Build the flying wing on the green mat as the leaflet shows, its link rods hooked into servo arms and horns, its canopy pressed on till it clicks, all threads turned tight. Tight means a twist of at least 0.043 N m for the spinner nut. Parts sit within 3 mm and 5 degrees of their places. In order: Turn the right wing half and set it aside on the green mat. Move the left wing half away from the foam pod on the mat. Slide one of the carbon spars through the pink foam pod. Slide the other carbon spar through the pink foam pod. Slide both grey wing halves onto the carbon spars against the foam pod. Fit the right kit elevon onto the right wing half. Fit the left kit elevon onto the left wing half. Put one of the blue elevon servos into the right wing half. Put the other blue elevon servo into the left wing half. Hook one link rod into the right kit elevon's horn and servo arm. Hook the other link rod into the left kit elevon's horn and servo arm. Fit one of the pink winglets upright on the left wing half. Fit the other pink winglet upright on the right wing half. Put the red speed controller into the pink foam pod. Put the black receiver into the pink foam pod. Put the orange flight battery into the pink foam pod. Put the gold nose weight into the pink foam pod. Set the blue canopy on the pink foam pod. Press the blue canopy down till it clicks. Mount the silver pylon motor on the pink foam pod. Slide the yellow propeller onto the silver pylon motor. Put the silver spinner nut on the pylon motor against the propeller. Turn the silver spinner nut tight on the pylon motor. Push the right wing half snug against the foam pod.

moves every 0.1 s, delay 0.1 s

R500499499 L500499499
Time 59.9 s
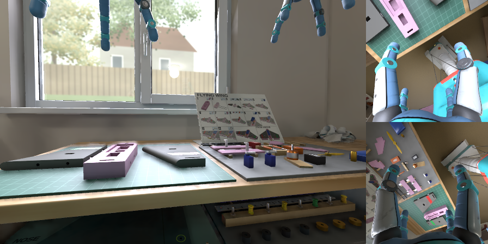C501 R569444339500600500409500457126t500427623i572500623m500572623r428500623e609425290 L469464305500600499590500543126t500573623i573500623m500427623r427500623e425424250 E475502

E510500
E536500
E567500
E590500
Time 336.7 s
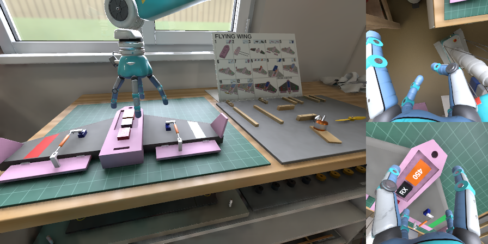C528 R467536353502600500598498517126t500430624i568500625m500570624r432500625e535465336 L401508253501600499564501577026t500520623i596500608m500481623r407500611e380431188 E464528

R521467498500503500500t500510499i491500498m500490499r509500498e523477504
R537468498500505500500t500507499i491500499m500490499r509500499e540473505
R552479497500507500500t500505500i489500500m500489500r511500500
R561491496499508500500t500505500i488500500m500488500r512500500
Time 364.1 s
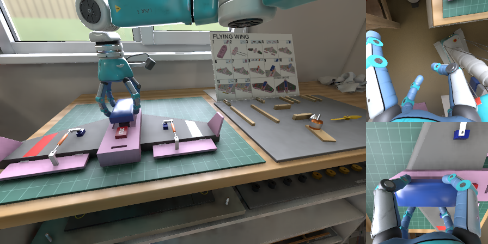C528 R457538349504600503446505416081t500451623i547500623m500546623r455500623e525479331 L401508253501600499564501577026t500520623i596500608m500481623r407500611e380431188 E464528

Ri495499500m501496500r504499500
Ri494499500m501496500r504499500
R501499499i494499500m501495500r505499500
R501501499501499500500i494499500m501495500r505499500
R501504498i494499500m501496500r505499500
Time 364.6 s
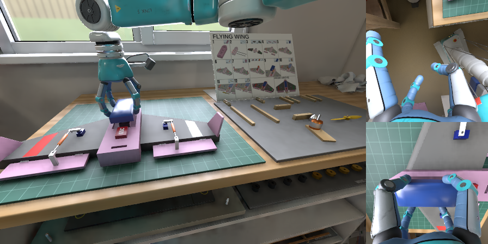C528 R457538349504600503446505416081t500451623i547500623m500546623r455500623e526479331 L401508253501600499564501577026t500520623i596500608m500481623r407500611e380431188 E464528

R501505498501499500500i494499500m501496500r504499500
R501504498501499500500i494499500m501496500r504499500
R501504499i494499500m501496500r504499500
R501503499i494499500m501496500r505499500
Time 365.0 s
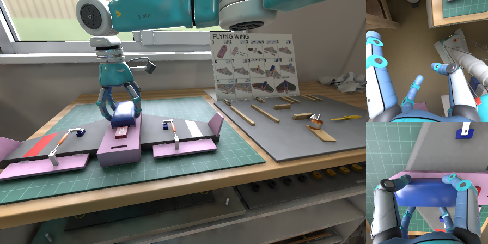C528 R457540349504600505448506415081t500451623i547500623m500546623r455500623e526480331 L401508253501600499564501577026t500520623i596500608m500481623r407500611e380431188 E464528

R500500498i494499500m501495500r505499499
R500499498499500501500i494499500m501495500r505499499
R501500499498500504500i495499500m501496500r504499500
R502501500497500504500i495499500m501496500r504499500
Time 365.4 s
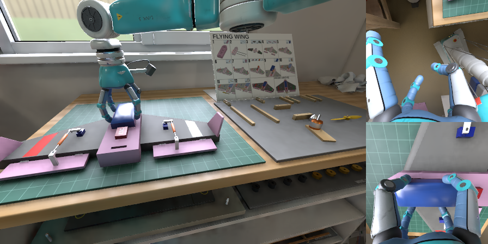C528 R457541348503600504448505415081t500451623i547500623m500546623r455500623e526481331 L401508253501600499564501577026t500520623i596500608m500481623r407500611e380431188 E464528

R501501500498500502500i494499500m501496500r504499500
R500501500i494499500m501496500r505499500
Ri494499500m501496500r505499500
Ri494499500m501496500r505499500
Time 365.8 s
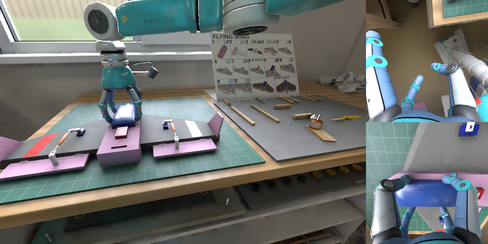C528 R457542349500600501448501415081t500451623i547500623m500546623r455500623e528482332 L401508253501600499564501577026t500520623i596500608m500481623r407500611e380431188 E464528

R501498499i494499499m501496499r504499499
Ri494499499m501495499r504499499
R501497499i495499500m501496500r504499500
R501494500i495499500m501496500r505499500
R500491500i495499500m501496500r505499500
R500491499i494499500m501496500r505499500
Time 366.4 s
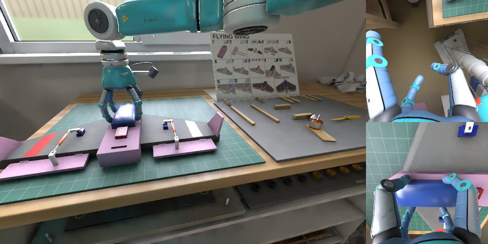C528 R457542349500600501448501415081t500451623i548500623m500546623r455500623e528482332 L401508253501600499564501577026t500520623i596500608m500481623r407500611e380431188 E464528

R501493499i494499500m501496500r504499500
Ri494499500m501496500r504499500
Ri494499500m501496500r504499500
Ri494499500m501496500r505499500
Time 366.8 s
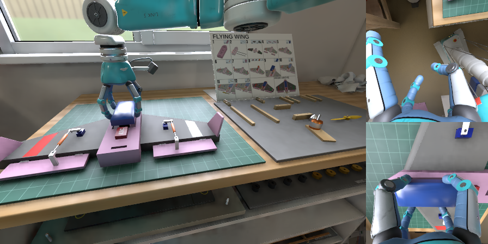C528 R457539348500600501448501415081t500451623i547500623m500546623r455500623e528481333 L401508253501600499564501577026t500520623i596500608m500481623r407500611e380431188 E464528

Ri494499500m501495500r505499500
R500499499501500499500i494499500m501495500r505499500
R500501499503500496500i494499500m501496500r504499500
R500502499503500496500i494499500m501496500r504499500
R500503498502500498500i494499500m501496500r504499499
R501502498i494499500m501496500r505499499
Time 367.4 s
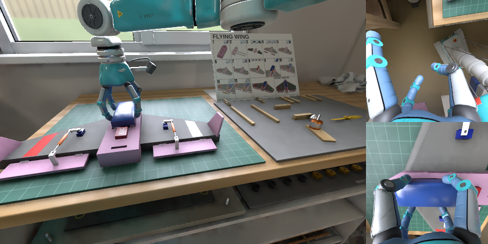C528 R457540349504600504448506415081t500451623i547500623m500546623r455500623e526480332 L401508253501600499564501577026t500520623i596500608m500481623r407500611e380431188 E464528

R500501498i494499500m501496500r505499500
R500500499499500501500i494499500m501496500r504499500
R501501499497500504500i495499500m501496500r504499500
R502501500497500505500i495499500m501496500r505499500
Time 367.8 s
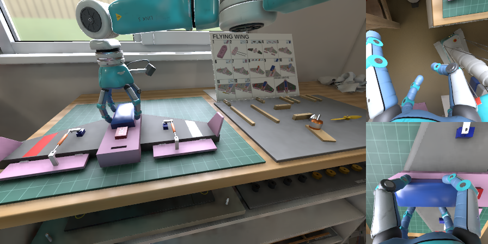C528 R457541348504600504448506415081t500451623i547500623m500546623r455500623e526481331 L401508253501600499564501577026t500520623i596500608m500481623r407500611e380431188 E464528

R502501500i494499500m501496500r505499500
Ri494499500m501496500r505499500
Ri494499500m501495500r505499500
Ri494499500m501495500r504499500
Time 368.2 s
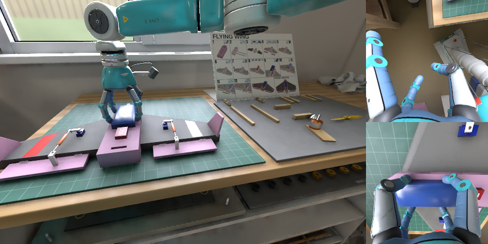C528 R457542348500600502448501415081t500452623i547500623m500546623r455500623e528482332 L401508253501600499564501577026t500520623i596500608m500481623r407500611e380431188 E464528

Ri495499499m501496499r504499499
Ri495498499m501496499r505499499
Rt500501500i497499500m500498500r502499500
Rt500500501i500500501m500500501r500500501
Rt500498500i501500500m500502500r498500500
Rt500497500i503500500m500503500r497500500
Rt500496500i504500500m500504500r496500500
hold
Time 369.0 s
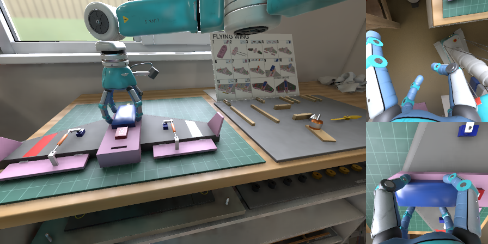C528 R457542348500600502448501415086t500449623i550500623m500548623r452500623e528482332 L401508253501600499564501577026t500520623i596500608m500481623r407500611e380431188 E464528

Rt500499500m500504500r496500500
hold
R500495499
R501489500499500500500
R501485500r499500500
R501485500
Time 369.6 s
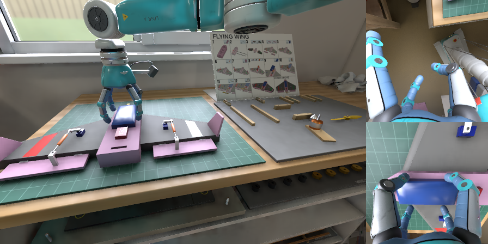C528 R457541348500600501448501415091t500447623i552500623m500552623r448500623e528481333 L401508253501600499564501577026t500520623i596500608m500481623r407500611e380431188 E464528

R501488499
hold
hold
Rt500504500i496500500m500496500r504500500
